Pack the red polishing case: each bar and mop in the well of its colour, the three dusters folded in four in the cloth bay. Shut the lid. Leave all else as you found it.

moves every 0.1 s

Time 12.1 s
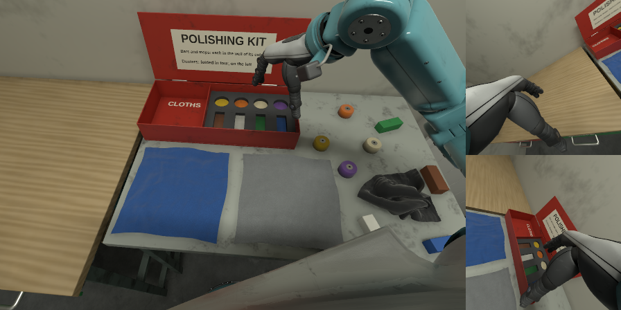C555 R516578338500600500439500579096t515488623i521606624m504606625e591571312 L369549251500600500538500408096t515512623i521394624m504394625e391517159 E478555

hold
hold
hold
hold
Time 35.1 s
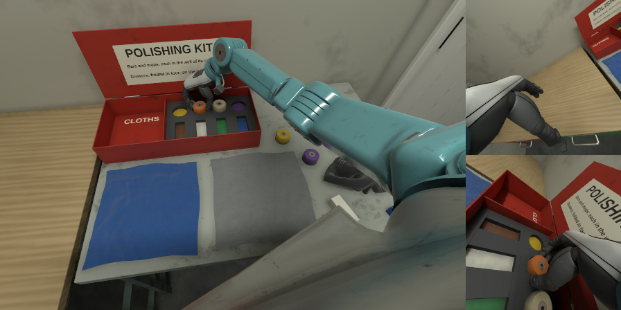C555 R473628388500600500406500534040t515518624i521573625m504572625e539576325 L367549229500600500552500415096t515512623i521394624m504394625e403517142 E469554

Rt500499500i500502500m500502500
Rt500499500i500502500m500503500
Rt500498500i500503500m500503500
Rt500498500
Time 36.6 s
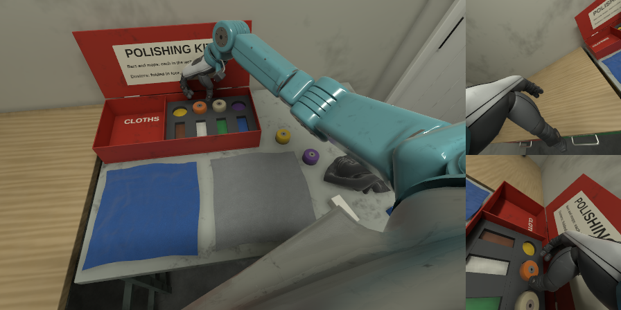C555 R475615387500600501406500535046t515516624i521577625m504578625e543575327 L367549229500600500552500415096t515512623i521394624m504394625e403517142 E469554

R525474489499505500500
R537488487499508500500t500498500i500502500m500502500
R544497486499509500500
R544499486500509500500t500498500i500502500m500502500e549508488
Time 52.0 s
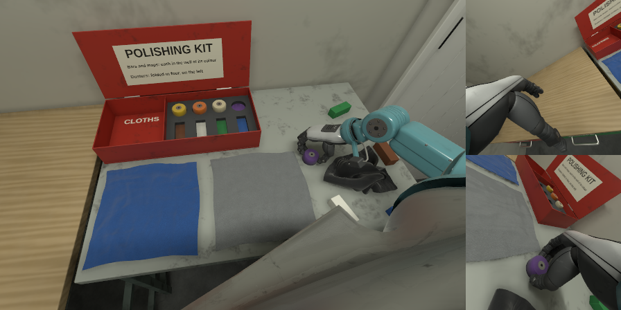C555 R558637346501600501425500566039t515519624i522573625m504573625e614581270 L367549229500600500552500415096t515512623i521394624m504394625e403518142 E469554

Rt501512498
hold
Ri500491499
R500499500
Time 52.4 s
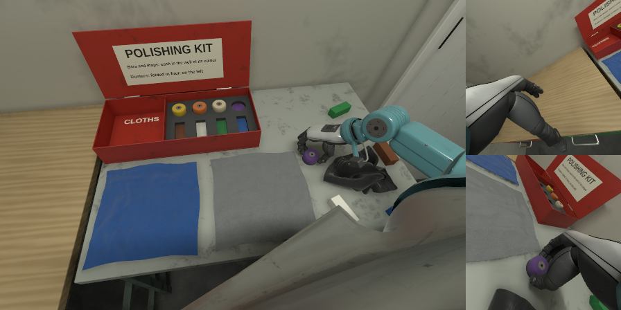C555 R558637346501600501425500566038t515519624i521573625m504572625e614581270 L367549229500600500552500415096t515512623i521394624m504394625e403518142 E469554

R500494500
R500486500
R500473500
R500462501
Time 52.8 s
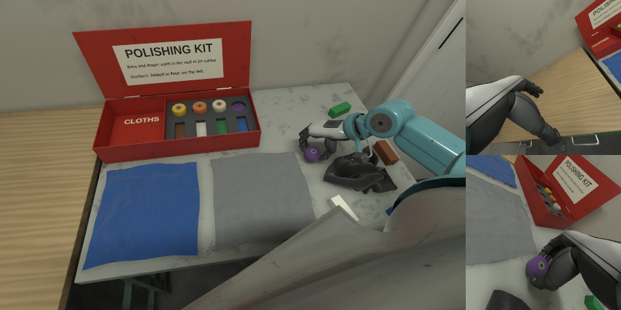C555 R558631346501600501425500567038t515519624i521573625m504572625e615579270 L367549229500600500552500415096t515512623i521394624m504394625e403518142 E469554

R498455502
R494455505
R485462513499499500500
R476472521499498500500
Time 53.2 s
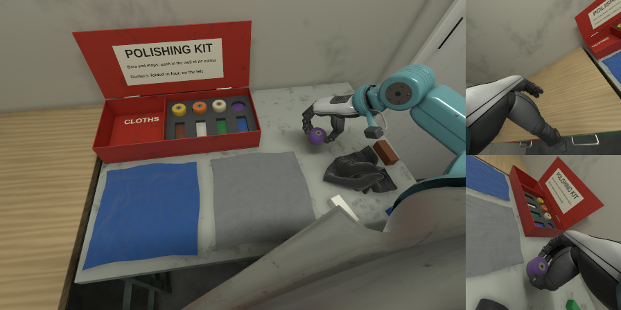C555 R555613348501600500425500566038t515519624i521572625m504573625e617574277 L367549229500600500552500415096t515512623i521394624m504394625e403518143 E469554

R468484527500497501500
R465494530500496501500
R467499528t501511498i499495499
R472500525500498500500t501512498i499494499
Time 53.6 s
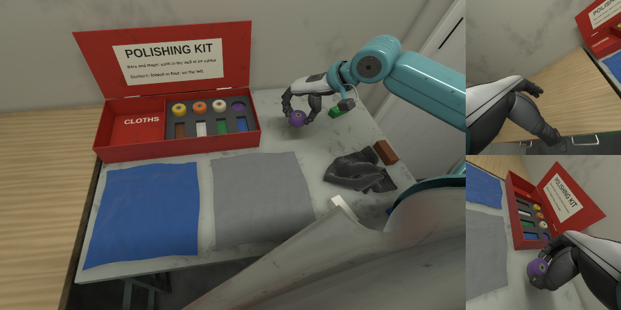C555 R542609359500600500422501563038t515519624i521571625m504573625e614564297 L367549229500600500552500415096t515512623i521394624m504394625e403518142 E469554

R473500524500498500500e480499531
R471500527501497501500e470521527
R467501528501496501500
R464500530500496501500t500510499i500495499
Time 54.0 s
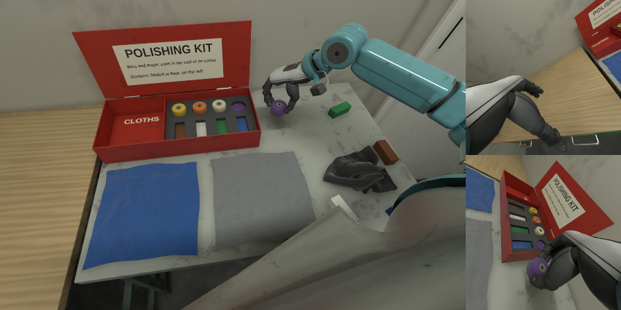C555 R530609370500600499420501560038t515519624i521571625m504573625e603569309 L367549229500600500552500415096t515512623i521394624m504394625e403517142 E469554

R463499531500497500500t500509499i500496499m501496499
R462499531501497500500t500510499i500495499
R463500531501496500500t501512498m501495499
R466504530501496501500t501513498i499494499
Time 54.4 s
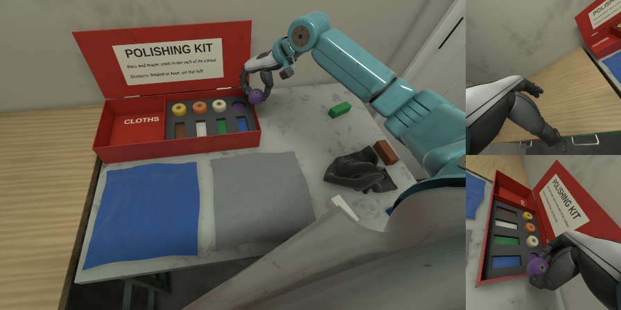C555 R515609383500600499417501555038t515519624i521571625m504573625e583575320 L367549229500600500552500415096t515512623i521394624m504394625e403517142 E469554

R470510527501497501500
R479518519
R489523512t500512498
R496525507
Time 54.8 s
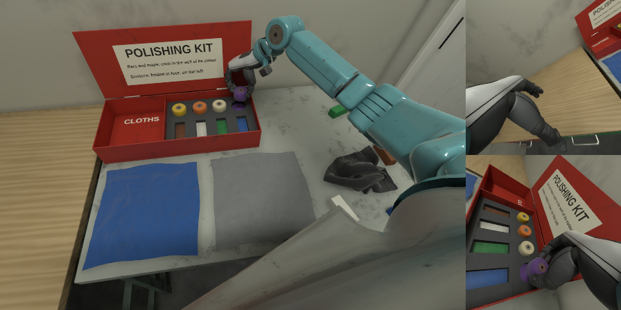C555 R506616391500600499415500553038t515520624i521571625m504573625e570577324 L367549229500600500552500415096t515512623i521394624m504394625e403517142 E469554

R499524504t500510498i500495499m500495499
R500519502500500500500t500508499i500496499m500496499
R500512501
R500505501
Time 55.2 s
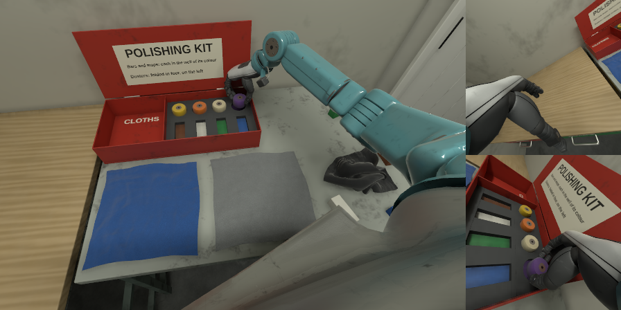C555 R505624392500600499415500553038t515519624i521571625m504573625e567579323 L367549229500600500552500415096t515512623i521394624m504394625e403518142 E469554

hold
R500500500
hold
hold
R500500499501500499500
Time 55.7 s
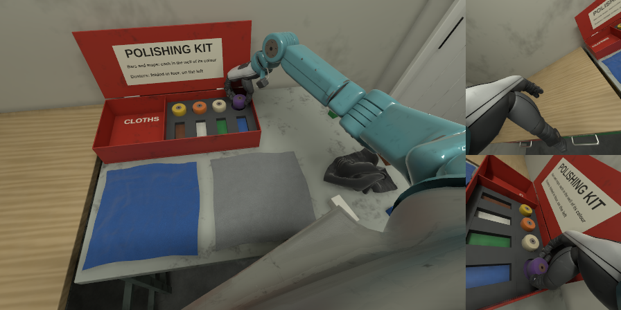C555 R505624393500600500415500553038t515519624i521571625m504573625e567579323 L367549229500600500552500415096t515512623i521394624m504394625e403517142 E469554

hold
R499500499502500498500
R498500499504500496500
R497501498505500495500
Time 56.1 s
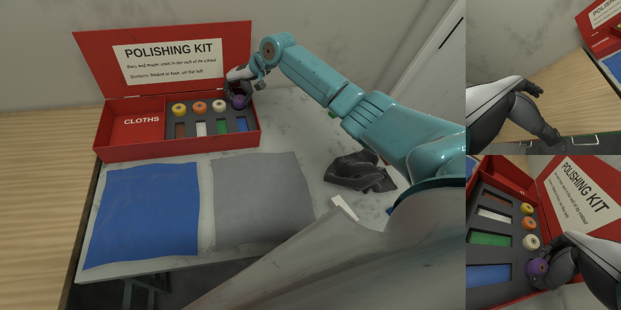C555 R505624392504600504415501553038t515519624i521571625m504573625e568579323 L367549229500600500552500415096t515512623i521394624m504394625e403517142 E469554

R497501497505500495500
R498502498504500496500
R499503499503500497500
R500505500
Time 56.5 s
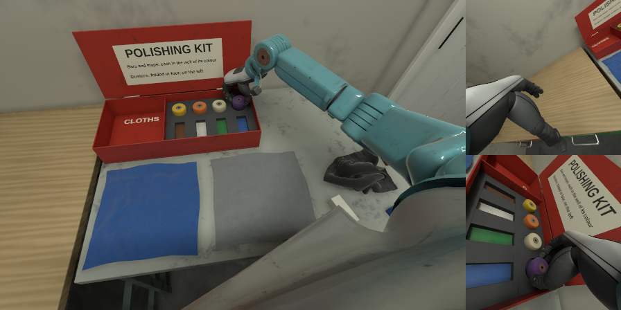C555 R504625392509599509415503553038t515519624i521571625m504573625e568580322 L367549229500600500552500415096t515512623i521394624m504394625e403517142 E469554

R500506499
R500506500
R501506500t499510498m501495499
Rt499511498i499495499
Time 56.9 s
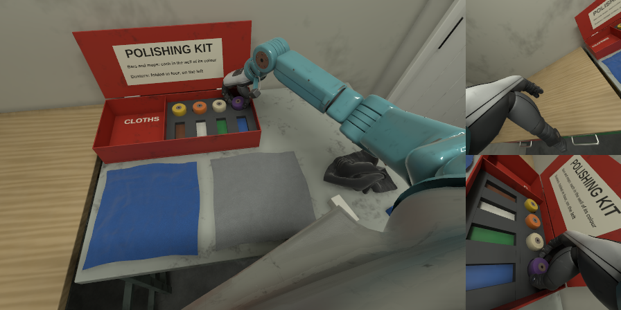C555 R504627392509599509415503553038t516519624i521571625m504573625e568581322 L367549229500600500552500415096t515512623i521394624m504394625e403518143 E469554

Rt499513498i499494499
Rt499512498m500495499
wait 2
Rt499508498i500496499m500496499
Rt500502500i500499500m500499500
Rt500499500i500501500m500501500
Rt500499500i500502500m500502500
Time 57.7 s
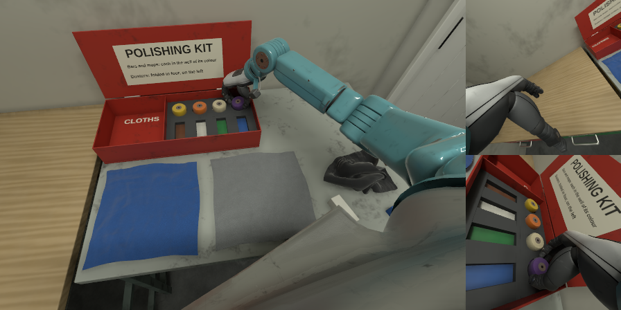C555 R504627392509599509415503553040t516518624i521572625m504574625e568581322 L367549229500600500552500415096t515512623i521394624m504394625e403518142 E469554

Rt500498500i500502500m500502500
Rt500498500i500502500m500502500
Rt500497500i500502500m500502500
Rt500499500i499502500
hold
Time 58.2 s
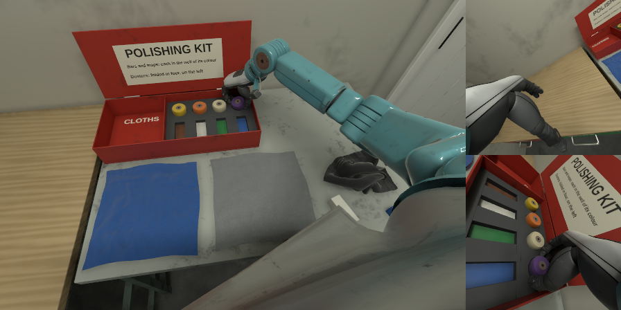C555 R504628392509599509415503553046t516516624i521576625m504577625e568581322 L367549229500600500552500415096t515512623i521394624m504394625e403518142 E469554

hold
hold
R500497500
R500493500
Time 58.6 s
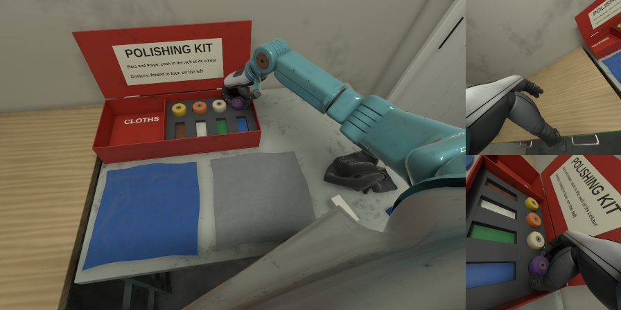C555 R504627391509599509415503553046t516516624i521576625m504577625e568581322 L367549229500600500552500415096t515512623i521394624m504394625e403518142 E469554

R500486500
R500479500i501501500
R503469499t499500500
R508463498
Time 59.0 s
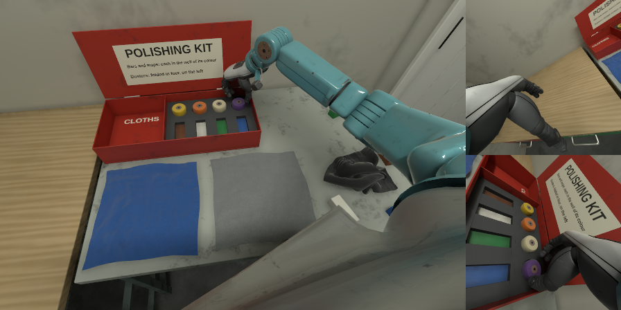C555 R505619391509599509415503553046t516516624i521577625m504577625e569578323 L367549229500600500552500415096t515512623i521394624m504394625e403518142 E469554

R523470499499503501500
R537484500499507502500i500501500m500501500
R545495502499508502500
R547499503499508502500
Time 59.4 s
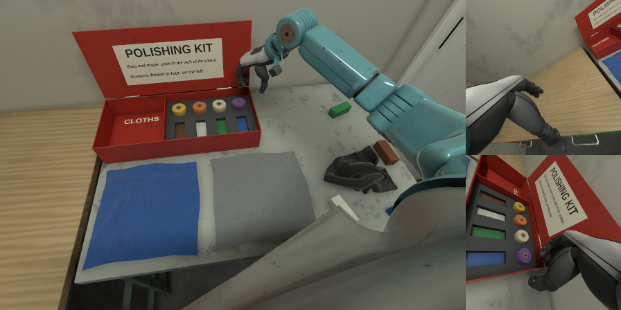C555 R518610391508599508420502559047t515516624i521578625m504578625e580575321 L367549229500600500552500415096t515512623i521394624m504394625e403518142 E469554

R547500503498508501500
R547500503498508501500t500499500
R547500504499507502500
R547500503499507502500
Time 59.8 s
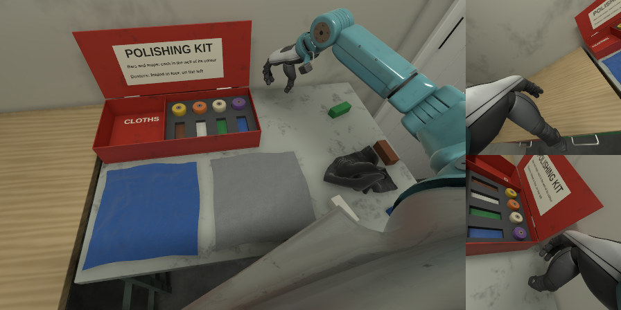C555 R537610393506600505427501568048t515515624i521578625m504578625e592571316 L367549229500600500552500415096t515512623i521394624m504394625e403518142 E469554

R547500503499508502500
R547500503499508501500m500501500
R547501503499508501500
R547500504499508501500
